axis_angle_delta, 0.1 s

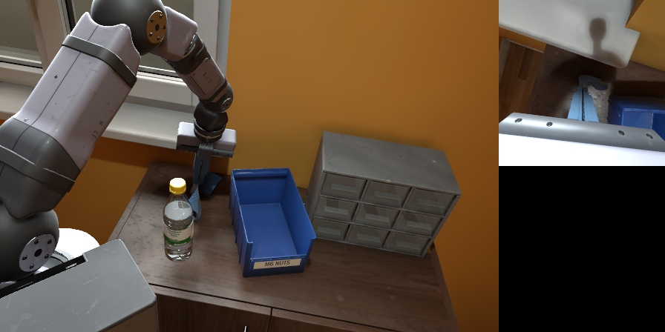R 312 -413 86, 22 -1 -98, -55 -83 -12, 2. Camera -328 -14 738, 59 -52 -62, -59 -80 10

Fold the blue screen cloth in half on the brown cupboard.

position: 2.4 1.1 -0.7; rotation: -0.26 0.66 -0.70 2.3; gripper: 0.0
